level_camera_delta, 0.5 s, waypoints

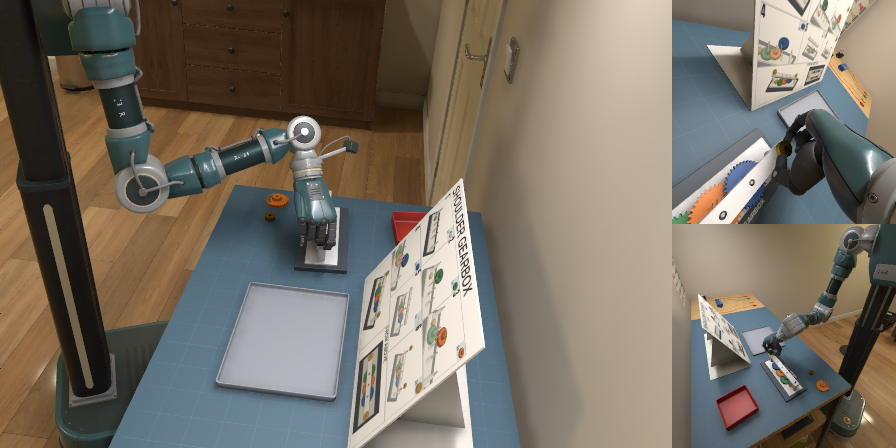R 19 739 1004, 0 100 0, 34 0 -94, 9, tips 18 30 106, 19 63 108, 7 45 63, -10 43 56, -22 42 51. Base. Camera 801, 4 57 82, 100 -7 0

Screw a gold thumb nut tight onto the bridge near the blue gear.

R501500499500475500505t500496501i500504500m500500500r500499501l500500500 B500499500
